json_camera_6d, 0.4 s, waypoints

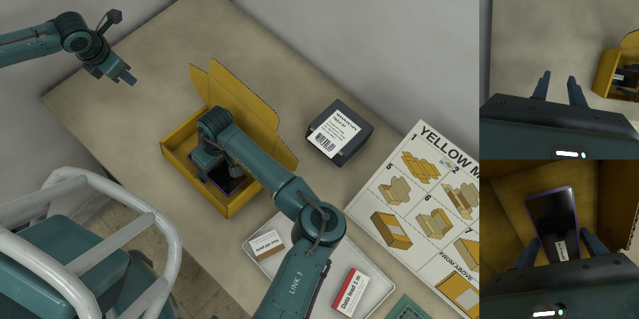R -56 16 1155, -3 42 90, -70 63 -32, 80. L -269 -199 1110, 26 23 94, 70 63 -35, 34. Base. Camera 1072, 3 -42 -91
{"right": {"position": [-0.056, 0.016, 1.155], "rotation": [0.711, 0.646, -0.277, -0.702, 0.634, -0.323], "gripper": 0.080}, "left": {"position": [-0.269, -0.199, 1.110], "rotation": [0.667, -0.745, -0.004, 0.697, 0.625, -0.352], "gripper": 0.034}, "base": [0.000, 0.000, 0.000]}

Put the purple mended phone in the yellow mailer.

{"right": {"position": [-0.056, 0.011, 1.145], "rotation": [0.711, 0.647, -0.277, -0.703, 0.634, -0.322], "gripper": 0.080}, "left": {"position": [-0.269, -0.199, 1.110], "rotation": [0.667, -0.745, -0.004, 0.697, 0.625, -0.352], "gripper": 0.034}, "base": [0.000, 0.000, 0.000]}
